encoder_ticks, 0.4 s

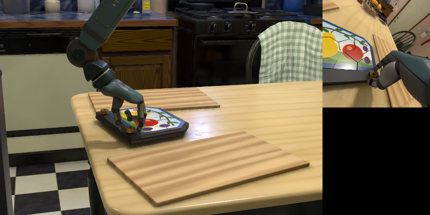R joints 4 93 123 -76 3, 339 -3 793, 5 3 -100, 99 -11 4, 17, tips 15 25 124, 15 69 125, 6 43 74. Torso joints 877. Base. Camera 409 -1138 1198, 1 96 -29, 100 0 2
2093,3111,3448,1184,2081,17,15,25,124,15,69,125,6,43,74,877,0,0,2048

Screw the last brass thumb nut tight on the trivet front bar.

2089,3111,3448,1184,2084,11,15,30,124,15,64,124,6,43,72,877,0,0,2048
